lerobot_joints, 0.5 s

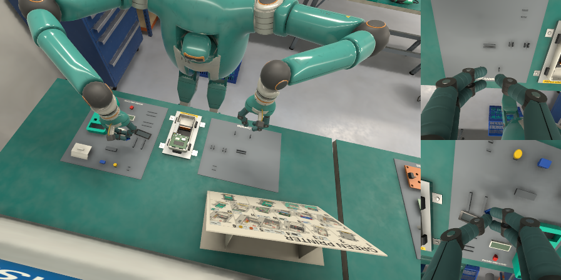R joints 105 61 -92 96 -81 73 -53, 514 -182 70, -2 2 -100, 32 -95 -3, 0, tips 0 -6 144, 12 7 146, -12 4 145. L joints 105 86 -79 122 -77 84 -31, 411 261 168, 0 0 -100, 0 -100 0, 12, tips 0 15 146, 12 -14 147, -12 -14 147. Torso joints 441. Base. Camera 815 156 761, -46 -3 -89, -21 98 8
{"right_j1.pos": 105.2, "right_j2.pos": 60.7, "right_j3.pos": -91.7, "right_j4.pos": 95.8, "right_j5.pos": -81.2, "right_j6.pos": 72.9, "right_j7.pos": -53.3, "right_grip.pos": 0, "right_thumb_x.pos": 0.0, "right_thumb_y.pos": -6.4, "right_thumb_z.pos": 144.2, "right_index_x.pos": 11.5, "right_index_y.pos": 6.7, "right_index_z.pos": 146.1, "right_middle_x.pos": -11.5, "right_middle_y.pos": 4.2, "right_middle_z.pos": 145.0, "left_j1.pos": 105.5, "left_j2.pos": 86.2, "left_j3.pos": -79.1, "left_j4.pos": 121.7, "left_j5.pos": -76.8, "left_j6.pos": 84.1, "left_j7.pos": -31.4, "left_grip.pos": 9, "left_thumb_x.pos": 0.0, "left_thumb_y.pos": 14.9, "left_thumb_z.pos": 145.5, "left_index_x.pos": 11.5, "left_index_y.pos": -14.1, "left_index_z.pos": 146.7, "left_middle_x.pos": -11.5, "left_middle_y.pos": -14.0, "left_middle_z.pos": 146.6, "t1.pos": 440.5, "forward.pos": 0.0, "left.pos": 0.0, "turn_left.pos": 0.0}

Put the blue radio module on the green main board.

{"right_j1.pos": 110.4, "right_j2.pos": 46.1, "right_j3.pos": -92.2, "right_j4.pos": 98.0, "right_j5.pos": -82.0, "right_j6.pos": 72.4, "right_j7.pos": -13.3, "right_grip.pos": 0, "right_thumb_x.pos": 0.0, "right_thumb_y.pos": -3.7, "right_thumb_z.pos": 143.2, "right_index_x.pos": 11.5, "right_index_y.pos": 4.2, "right_index_z.pos": 144.9, "right_middle_x.pos": -11.5, "right_middle_y.pos": 2.9, "right_middle_z.pos": 144.5, "left_j1.pos": 105.5, "left_j2.pos": 86.3, "left_j3.pos": -79.1, "left_j4.pos": 121.8, "left_j5.pos": -76.8, "left_j6.pos": 84.0, "left_j7.pos": -31.4, "left_grip.pos": 10, "left_thumb_x.pos": 0.0, "left_thumb_y.pos": 14.8, "left_thumb_z.pos": 145.4, "left_index_x.pos": 11.5, "left_index_y.pos": -14.4, "left_index_z.pos": 147.0, "left_middle_x.pos": -11.5, "left_middle_y.pos": -13.5, "left_middle_z.pos": 146.7, "t1.pos": 440.5, "forward.pos": 0.0, "left.pos": -0.1, "turn_left.pos": 0.0}
